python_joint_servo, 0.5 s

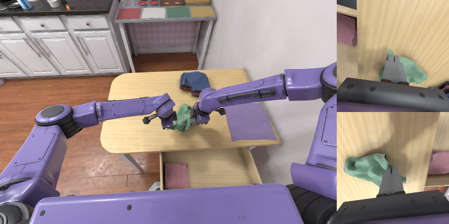R joints 112 37 39 112 -72 -49 -17, 448 -159 884, 5 12 -99, -100 -7 -6, 2. L joints 71 20 86 98 41 90 148, 437 -23 884, 7 -11 -99, 99 8 6, 2. Torso joints 821. Base. Head -3 58. Camera 119 -4 1522, 53 -3 -85, -5 -100 0
right.servo_j([1.953, 0.642, 0.683, 1.952, -1.252, -0.858, -0.291])
right.gripper.move(0.002)
left.servo_j([1.241, 0.358, 1.507, 1.716, 0.723, 1.578, 2.585])
left.gripper.move(0.002)
torso.move(0.821)
base.move(0.000, 0.000, 0.000)
head.move(-0.054, 1.012)

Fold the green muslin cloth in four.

right.servo_j([2.037, 0.835, 0.795, 1.879, -0.931, -1.016, -0.570])
left.servo_j([1.319, 0.430, 1.650, 1.696, 0.889, 1.570, 2.404])
left.gripper.move(0.000)
